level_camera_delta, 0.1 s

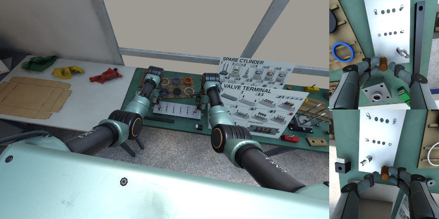R 221 718 447, 0 100 0, -6 0 100, 20, tips 0 -19 146, 12 18 146, -12 18 147. L -47 717 489, 0 100 0, -34 0 -94, 21, tips 0 19 145, 12 -18 147, -12 -18 147. Base. Camera 788, 0 86 50, 100 0 0

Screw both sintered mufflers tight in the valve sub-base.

R501500501500444500500t500500500i500499500m500500500 L501500500500443500499t500500500i500499500m500500500 B500500500
